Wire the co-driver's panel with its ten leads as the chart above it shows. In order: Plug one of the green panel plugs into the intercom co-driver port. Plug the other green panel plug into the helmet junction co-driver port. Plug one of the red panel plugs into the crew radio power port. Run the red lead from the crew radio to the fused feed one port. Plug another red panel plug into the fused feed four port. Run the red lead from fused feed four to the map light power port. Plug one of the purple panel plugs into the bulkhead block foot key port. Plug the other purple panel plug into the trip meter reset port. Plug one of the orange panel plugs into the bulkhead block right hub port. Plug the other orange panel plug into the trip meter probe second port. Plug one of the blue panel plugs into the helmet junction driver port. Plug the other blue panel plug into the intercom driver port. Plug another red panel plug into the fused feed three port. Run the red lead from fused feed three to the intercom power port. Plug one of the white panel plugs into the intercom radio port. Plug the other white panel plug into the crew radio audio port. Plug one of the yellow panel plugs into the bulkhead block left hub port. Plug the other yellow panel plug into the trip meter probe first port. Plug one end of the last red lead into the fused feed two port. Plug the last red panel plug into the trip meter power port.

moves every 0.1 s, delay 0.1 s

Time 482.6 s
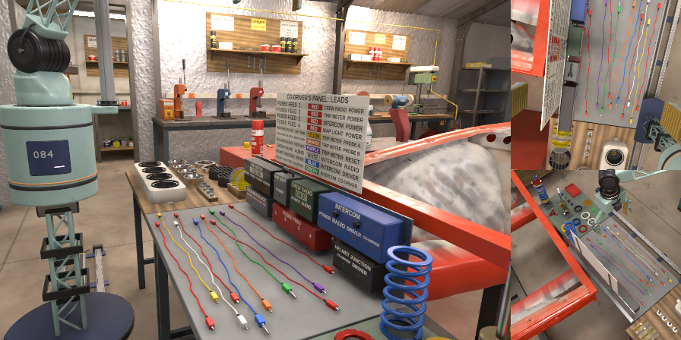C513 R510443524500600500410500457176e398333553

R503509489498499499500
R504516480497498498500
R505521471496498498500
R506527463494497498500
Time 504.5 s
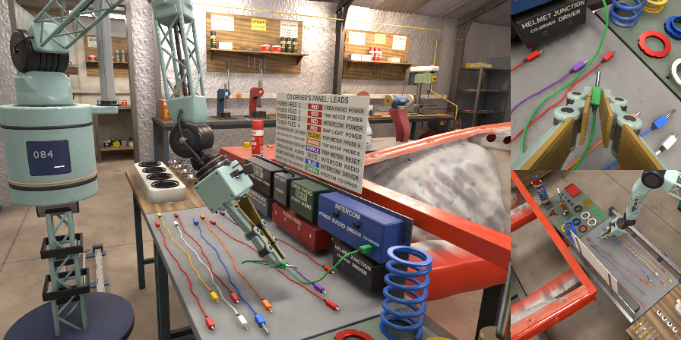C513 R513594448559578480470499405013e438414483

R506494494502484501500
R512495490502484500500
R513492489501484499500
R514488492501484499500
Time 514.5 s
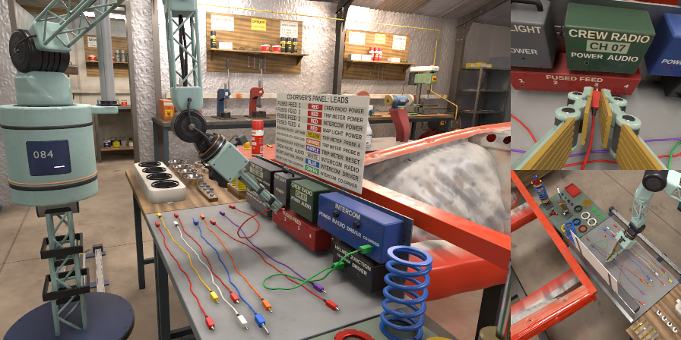C513 R517581509567570525536499407011e444406497

R516502510501495500500
R512501506
R507500503
hold
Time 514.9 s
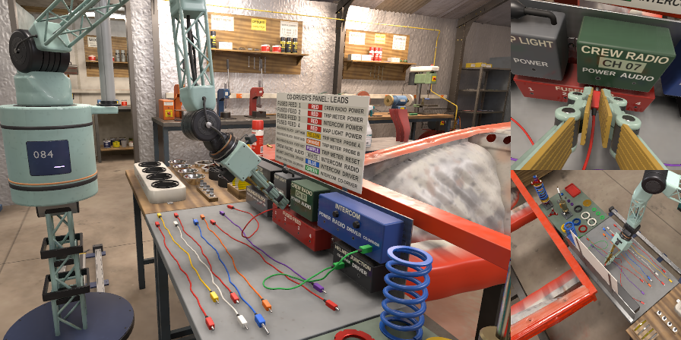C513 R522582513565570530542500409011e446408499

hold
R500500500
hold
hold
R502500501
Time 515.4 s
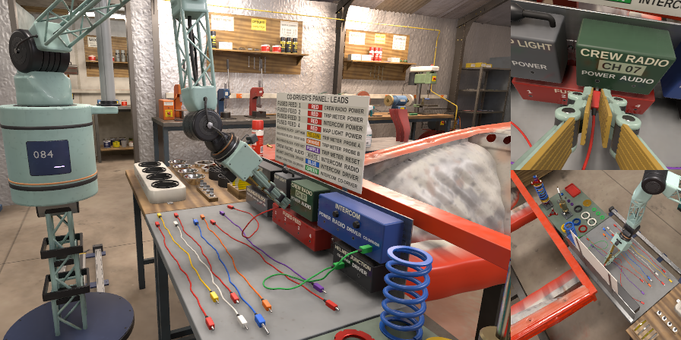C513 R523582513565569530542500409011e446408500

R503500502
R506500503
R507500503
R509500504
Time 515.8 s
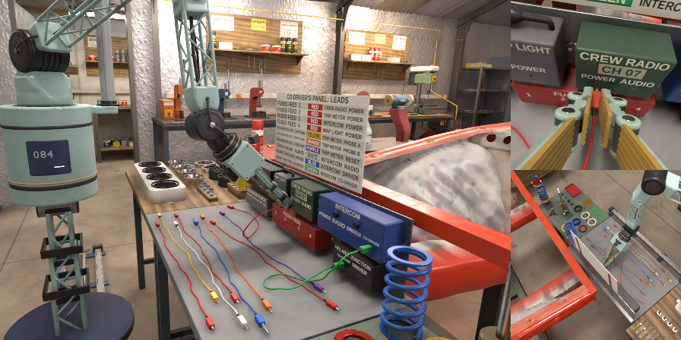C513 R525582514565569530542500409011e447408501

R510500505
R509500504
R509500503
R508500503
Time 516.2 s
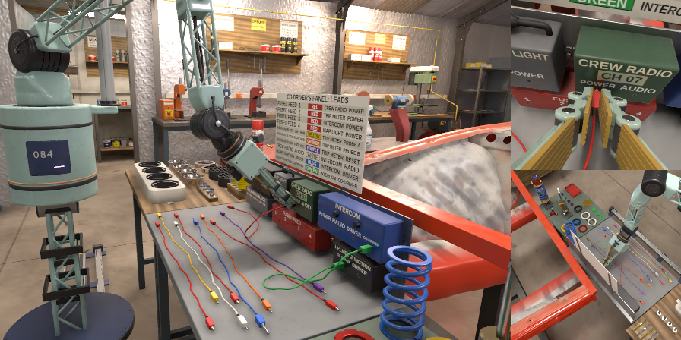C513 R527582515564570530542500409011e448408503

hold
hold
R503500501501500499510
R502500500501500499511
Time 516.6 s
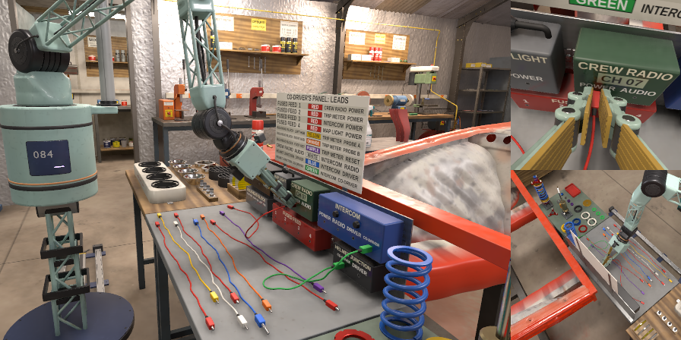C513 R528582515564570530542500409011e448408504

hold
hold
hold
R500500500
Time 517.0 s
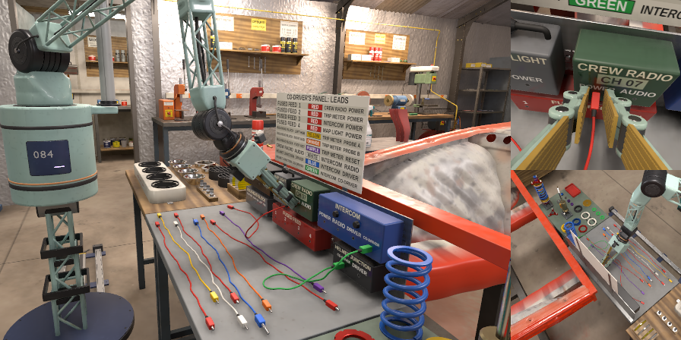C513 R528582515565570530542500409022e448408503

R497497499
R493493498
R488488496500498500500
R483486498500495500506
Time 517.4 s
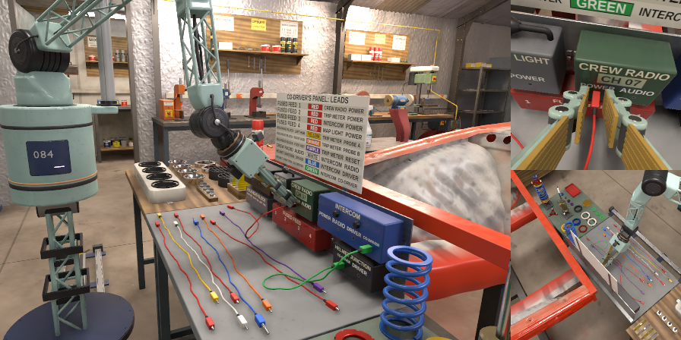C513 R525579514565569530542500409022e446405502

R479488504500492501500
R477491512500489501500
R479499523500485502500
R480506531500482502500
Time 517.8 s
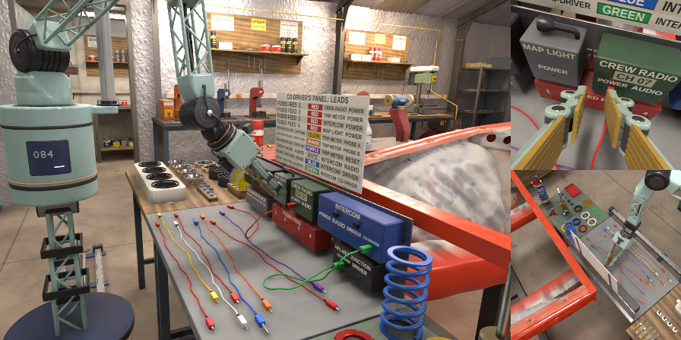C513 R516575519559570539555499417028e443401500

R482511536499480502500
R482512538500480502500
R482512538500480502500
R482512538500480502500
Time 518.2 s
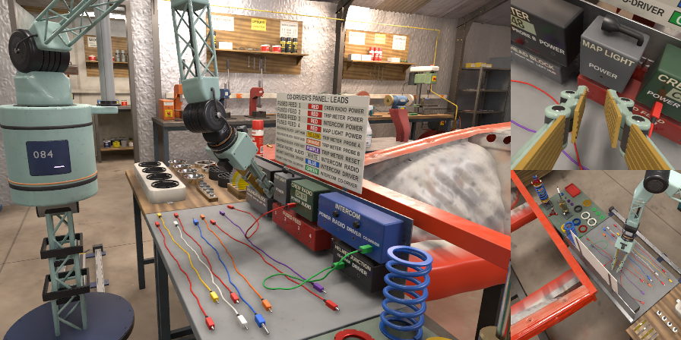C513 R508580535545572552576499435028e446404504

R482511538499480502500
R482512538499480502500
R482512539499480502500
R482512538499480502500
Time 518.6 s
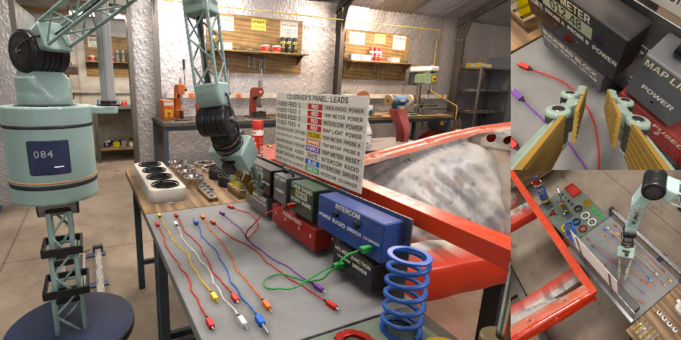C513 R500585551527574561592499460028e452407512

R483511538499480501500
R483511538499480501500
R482512537499481501500
R482512537498481501500
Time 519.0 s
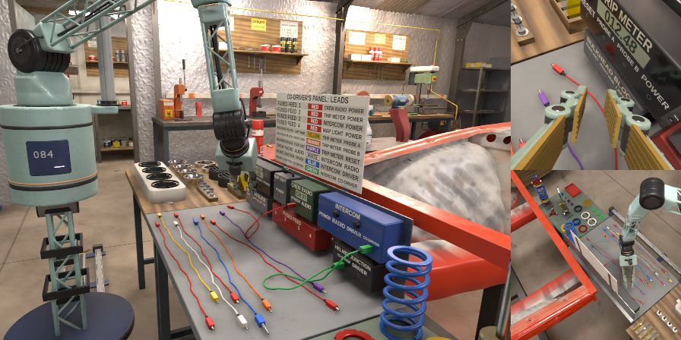C513 R494589566511576564599499485028e457410520

R482511537498481501500
R483511537498481501500
R483513534499482501500
R485515531499483500500
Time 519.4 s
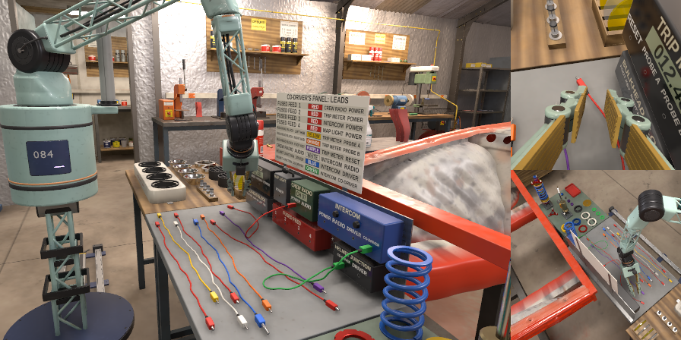C513 R485595583490578562599500516028e464415538

R489516525499485500500
R492516519499487500500
R495513511499491500500
R497509505499495500500
